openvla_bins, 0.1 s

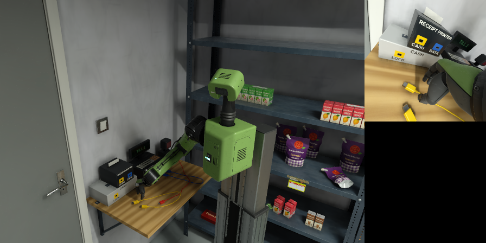R -247 433 1601, -11 92 38, -47 -39 79, 36, tips 15 22 124, 21 72 125, 4 72 125, -13 73 121. Base. Camera 1057, 1 -93 -38

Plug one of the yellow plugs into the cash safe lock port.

124 136 129 125 129 126 94 128 128 128 128 128 128 128 128 128 128 128 128 128 128 128
